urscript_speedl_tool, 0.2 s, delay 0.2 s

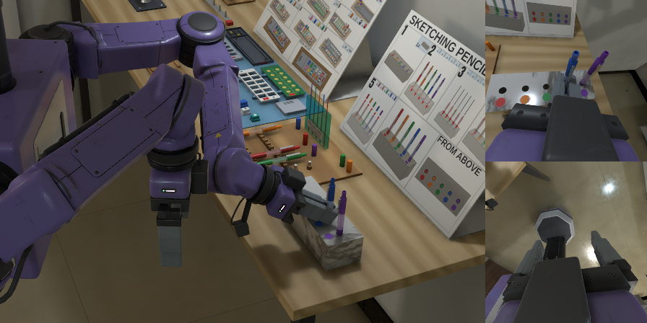R -79 707 866, 0 100 0, -2 0 -100, 94. L 167 877 1138, 86 50 13, 15 0 -99, 11. Base. Camera 953, 1 56 83, 100 -2 0

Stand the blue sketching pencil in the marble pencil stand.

speedl(in_tool([0.000, 0.000, 0.000, 0.00, 0.00, 0.00]), a=5) # right
rq_move(0) # right
speedl(in_tool([-0.001, -0.004, 0.003, 0.01, 0.01, 0.00]), a=5) # left
rq_move(196) # left
set_base([0.000, 0.000, 0.00])
